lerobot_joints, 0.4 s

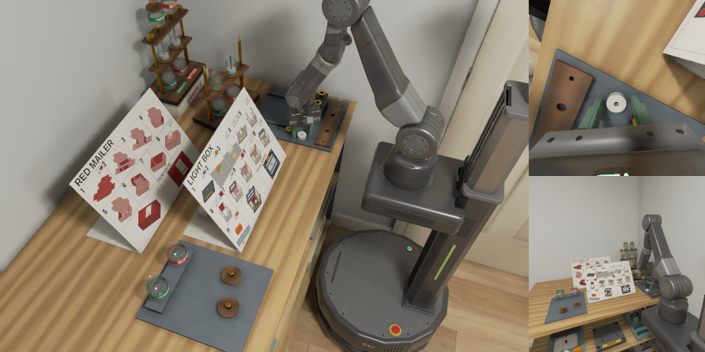R joints 7 46 108 0 26 50, 438 -113 22, 0 0 -100, 84 54 0, 48. Torso joints 534. Base. Camera 162 1042 1165, 22 -61 -76, -94 -34 0
{"j1.pos": 7.2, "j2.pos": 45.7, "j3.pos": 107.9, "j4.pos": 0.4, "j5.pos": 26.3, "j6.pos": 49.8, "grip.pos": 44, "t1.pos": 534.4, "forward.pos": 0.0, "left.pos": 0.0, "turn_left.pos": 0.0}

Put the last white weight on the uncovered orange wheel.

{"j1.pos": 7.2, "j2.pos": 45.7, "j3.pos": 108.0, "j4.pos": 0.4, "j5.pos": 26.3, "j6.pos": 49.8, "grip.pos": 0, "t1.pos": 534.4, "forward.pos": 0.0, "left.pos": 0.0, "turn_left.pos": 0.0}
